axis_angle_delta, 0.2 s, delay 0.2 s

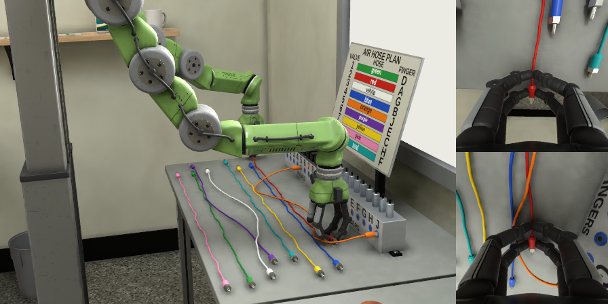R 549 -262 815, 0 -1 -100, 99 12 0, 0, tips 19 -7 145, 18 6 145, -18 12 146, -18 -12 146. L 546 470 822, 0 0 -100, -100 1 0, 0, tips 19 7 144, 18 -5 143, -18 -11 145, -18 11 145. Base. Camera 26 -1530 1429, 20 94 -28, 97 -22 -4

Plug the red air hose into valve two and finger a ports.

right position: 0.0 0.0 0.0; gripper: 2.1; thumb: 0.0 -1.1 0.1; index: 0.0 1.2 0.2; middle: 0.0 0.6 0.0; ring: 0.0 -0.7 0.0
left position: 0.0 0.0 0.0; rotation: 0.23 -0.45 -0.86 0.2; thumb: 0.0 -1.6 -0.9; index: 0.0 2.3 -1.4; middle: 0.0 3.0 -1.7; ring: 0.0 -2.9 -1.7
base: 0.0 0.0 0.0
